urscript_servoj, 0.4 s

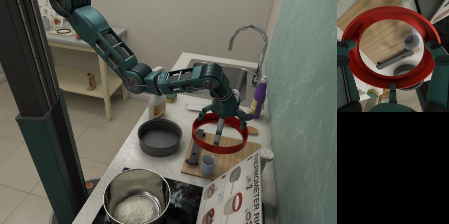R joints 27 41 72 25 -82 147, 598 -206 1075, -1 4 -100, -98 -19 1, 148, tips 0 -93 145, 75 44 150, -78 45 148. Torso joints 835. Base. Camera 366 -884 1641, 5 81 -58, 100 -4 4
servoj([0.4682, 0.7187, 1.2578, 0.4329, -1.4266, 2.5577])
rq_move(0)
set_thumb([0.000, -0.093, 0.145])
set_index([0.075, 0.044, 0.150])
set_middle([-0.078, 0.045, 0.148])
set_torso([0.835])
set_base([0.000, 0.000, 0.0000])

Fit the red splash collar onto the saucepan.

servoj([0.6599, 0.6122, 1.5159, 0.5171, -1.6218, 2.4801])
set_thumb([0.000, -0.115, 0.132])
set_index([0.094, 0.054, 0.138])
set_middle([-0.095, 0.055, 0.137])
set_base([0.000, 0.000, 0.0001])
